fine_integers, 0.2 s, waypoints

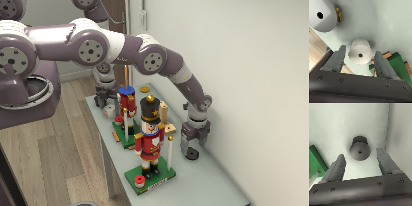R 562 -200 42, 0 0 -100, 100 8 0, 74. L 346 158 46, 1 2 -100, 72 -69 -1, 67. Base. Camera 116 -797 780, 34 73 -59, 91 -42 1
56222,-20028,4177,-21235,-23108,54,7369,34588,15826,4637,-28756,-12317,-198,6737,0,0,0

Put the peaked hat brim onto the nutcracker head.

56209,-20032,4177,-21229,-23099,61,7369,34570,15783,4164,-28780,-12307,-240,6737,-2,-1,0
